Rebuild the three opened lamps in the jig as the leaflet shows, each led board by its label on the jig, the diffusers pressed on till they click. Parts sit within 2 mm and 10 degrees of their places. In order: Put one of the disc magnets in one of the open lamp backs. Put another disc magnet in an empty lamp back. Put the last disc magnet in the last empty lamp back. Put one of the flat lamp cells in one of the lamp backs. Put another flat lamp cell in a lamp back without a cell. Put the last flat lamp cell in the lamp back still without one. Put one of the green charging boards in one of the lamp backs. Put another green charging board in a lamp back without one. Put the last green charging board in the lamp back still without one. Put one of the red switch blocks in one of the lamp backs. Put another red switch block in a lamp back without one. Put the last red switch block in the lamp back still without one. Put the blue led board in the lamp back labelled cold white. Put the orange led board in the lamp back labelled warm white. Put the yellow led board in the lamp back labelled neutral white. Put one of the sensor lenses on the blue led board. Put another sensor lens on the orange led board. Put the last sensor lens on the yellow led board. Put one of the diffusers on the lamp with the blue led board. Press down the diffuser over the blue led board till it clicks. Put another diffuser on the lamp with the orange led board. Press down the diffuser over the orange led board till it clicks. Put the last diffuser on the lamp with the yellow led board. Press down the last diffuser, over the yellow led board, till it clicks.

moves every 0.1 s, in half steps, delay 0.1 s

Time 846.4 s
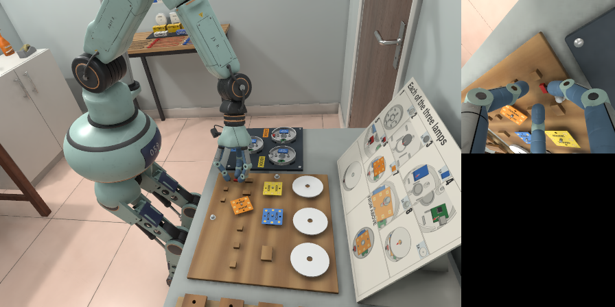C538 R482645412489591461596521520028t500478647i519511647m481511647e453512453

R498488499529500492500
R499484502536500490500
R502482501536500490500
R502484501536500490500
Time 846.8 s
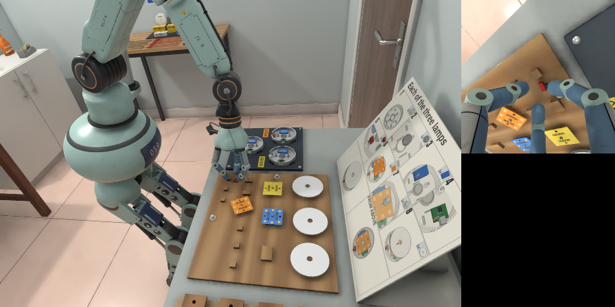C538 R482643412494598481597510523028t500478647i519511647m481511647e448508449

R502486501534500489500
R502490501523500491500
R502496501
hold
